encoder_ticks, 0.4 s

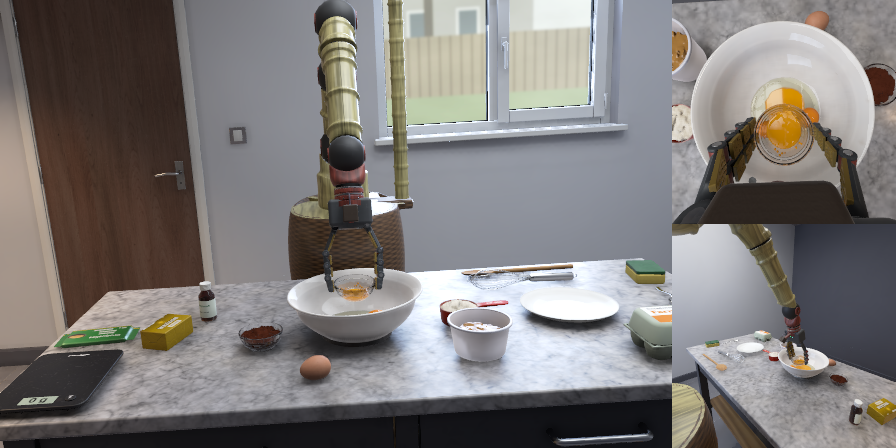R joints 0 18 28 96 0 20 1, 663 2 995, 30 0 -95, -1 -100 0, 86. Torso joints 296. Camera 1870 -33 1401, -98 0 -22, 2 100 -6
2046,2252,2367,3146,2046,2273,2057,86,296

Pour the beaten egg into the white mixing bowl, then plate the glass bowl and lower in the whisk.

2046,2232,2385,3171,2043,2205,2060,82,296
